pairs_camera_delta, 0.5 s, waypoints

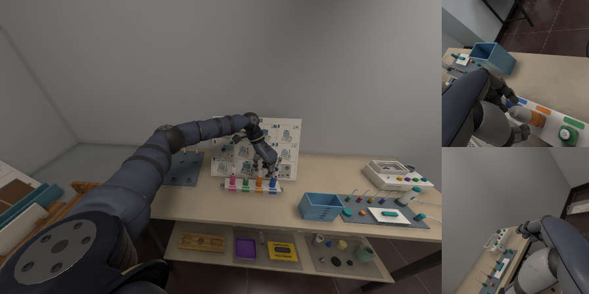R 550 298 60, -14 -40 91, 99 -11 10, 96, tips 15 -12 123, 21 106 124, 4 106 125, -13 107 122, -28 104 102. L 174 107 631, -1 80 60, -71 -43 56, 21, tips 15 -22 125, 15 -72 125, 6 -43 73, -10 -41 64, -22 -39 58. Base. Head 36 36. Camera 567, 0 -81 -59

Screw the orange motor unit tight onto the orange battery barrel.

R: position x=-1 y=+0 z=+0 | L: position x=+0 y=+0 z=+0 rotation rx=+0.3 ry=-40.4 rz=-29.9 grip=-1 thumb thumb_x=+0 thumb_y=+0 thumb_z=+0 index index_x=+0 index_y=+0 index_z=+0 middle middle_x=+0 middle_y=+0 middle_z=+2 ring ring_x=+0 ring_y=+1 ring_z=+2 little little_x=+0 little_y=+0 little_z=+1 | base forward=+0 left=+0 turn_left=+0.0 | head pan=-0.1 tilt=+0.0
